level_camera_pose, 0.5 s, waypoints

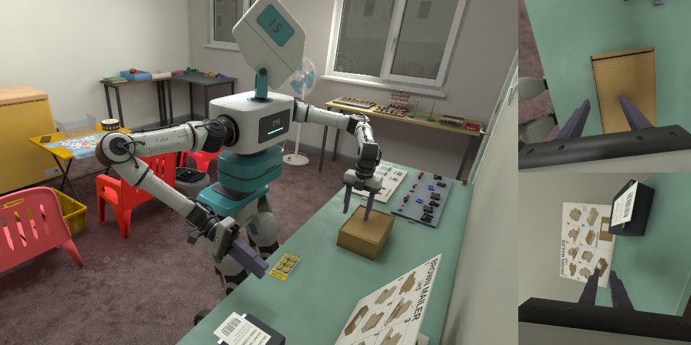R 36 624 666, 78 30 -56, -24 95 18, 25. L 405 654 1021, 0 100 0, 82 -1 -58, 70. Base. Camera 1520, 2 44 90, 100 -5 0
R509656417578530444476595518025 L601664505500600500582499442070 B500500500

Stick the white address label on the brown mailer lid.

R486657400576534445473594521025 L623651502500600500582500442044
